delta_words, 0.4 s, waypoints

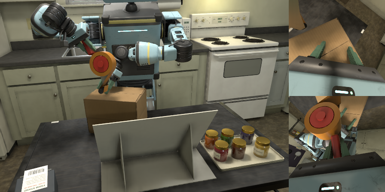R -248 190 1003, 46 75 47, -88 46 12, 22. L -226 403 1061, -51 78 -37, -59 0 81, 70. Base. Camera 1362, -1 39 92, 100 3 0

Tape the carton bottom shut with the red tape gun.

R right 98 up 15 away 3 tipaway 11 cw 1 tipleft 2 close 22 L right 1 down 8 tipaway 1 tipright 1 close 1 B500500500
